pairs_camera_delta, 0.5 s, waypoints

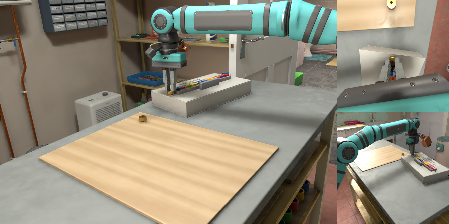R 7 -86 1051, 5 93 35, -87 -13 47, 13. Base. Camera 377, -6 -93 -35

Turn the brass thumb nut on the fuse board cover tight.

position x=+0 y=+3 z=+0 rotation rx=+3.7 ry=+62.9 rz=+23.5 grip=+1
